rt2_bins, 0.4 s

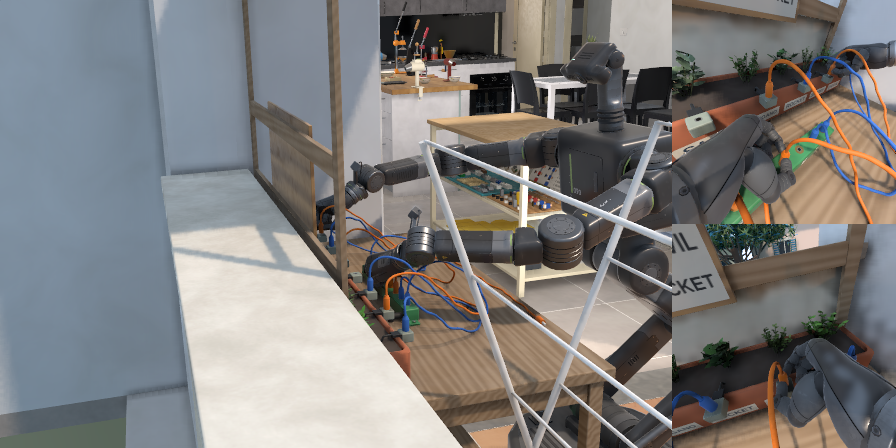R 749 -277 103, 38 61 -70, 86 -51 3, 2, tips 19 35 106, 19 58 108, 6 46 62, -10 43 56, -22 42 51. L 648 -15 46, -31 -63 -71, -91 42 3, 3, tips 19 -34 107, 19 -58 108, 7 -45 63, -10 -44 56, -22 -42 51. Base. Camera 1185 1647 685, -23 -93 -27, -97 25 -4

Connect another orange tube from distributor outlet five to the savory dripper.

0 127 128 123 128 128 128 254 128 128 128 128 128 128 128 128 128 128 128 128 128 128 128 128 128 122 128 128 128 255 128 128 128 128 128 128 128 128 128 128 128 128 128 128 128 128 128 128
